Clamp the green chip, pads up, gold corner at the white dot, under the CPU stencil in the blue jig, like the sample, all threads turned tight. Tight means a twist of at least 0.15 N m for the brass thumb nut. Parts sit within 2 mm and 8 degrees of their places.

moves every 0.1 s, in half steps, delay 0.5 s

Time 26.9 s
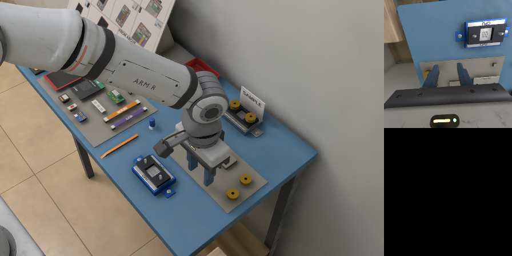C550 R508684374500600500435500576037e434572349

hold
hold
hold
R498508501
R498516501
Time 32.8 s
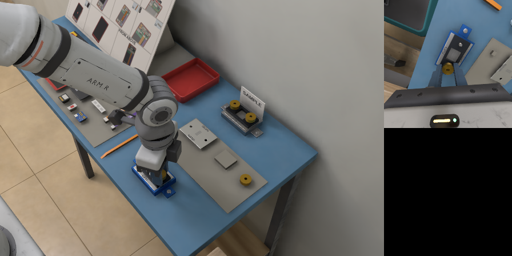C550 R484689377500600500540500592024e422567348

R501500502498608501500
R501500502500610500500
R501500502500610500500
R501500502500602500500
R501500502500564500500
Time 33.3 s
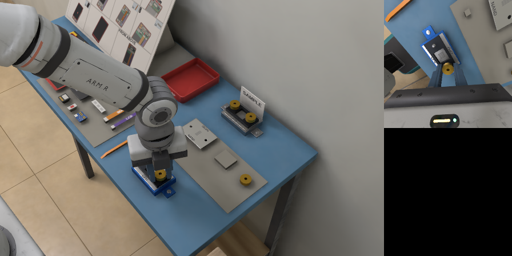C550 R484689377500600500600500506024e422567348

R501500502500524500500
hold
hold
R501500502500494500510
R501500502500482500509
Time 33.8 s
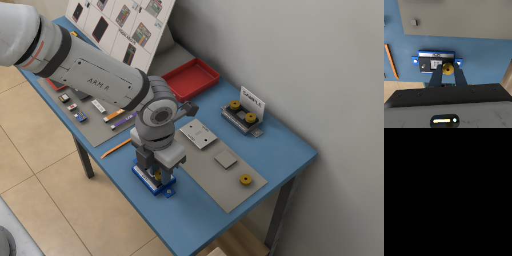C550 R484689377500600500568500427024e422567348

R501500502502446499500
R501500502502408499500
R499500498500390500500
R499500498500386500500
R500500500500386500500
